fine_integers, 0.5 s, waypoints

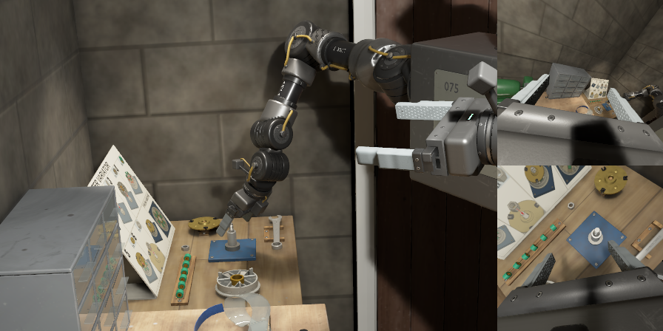R 241 -714 106, 23 -52 -82, -91 -41 0, 100. L 504 216 596, 44 -89 -7, -87 -45 22, 110. Base. Camera 1101 948 865, -46 -83 -31, -87 50 -6
24052,-71365,10595,22887,-14730,7116,10043,50361,21644,59607,16522,-7885,13446,11000,0,0,0

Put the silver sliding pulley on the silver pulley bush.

30729,-55984,7717,25461,-12392,6844,10983,50505,21552,59557,16531,-7890,13434,11000,0,-1,1
